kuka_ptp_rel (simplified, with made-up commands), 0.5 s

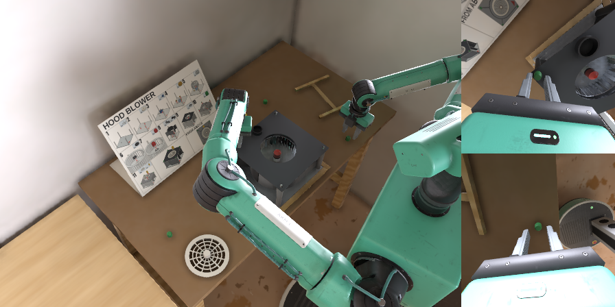R joints 73 96 -98 132 -106 71 -40, 334 -452 44, 0 0 -100, -98 21 0, 37. L joints 104 -3 -115 69 113 -72 5, 627 -104 149, 0 0 -100, -87 -49 0, 26. Torso joints 617. Base. Camera 171 607 1277, 32 -48 -81, -84 -55 0

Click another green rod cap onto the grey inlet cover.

R: PTP_REL {A1 -2.32, A2 -1.81, A3 -2.03, A4 -1.61, A5 -2.85, A6 -3.33, A7 1.34}
R: GRIP(0.3)
L: PTP_REL {A1 1.39, A2 9.58, A3 -1.23, A4 8.28, A5 -1.80, A6 1.42, A7 -1.73}
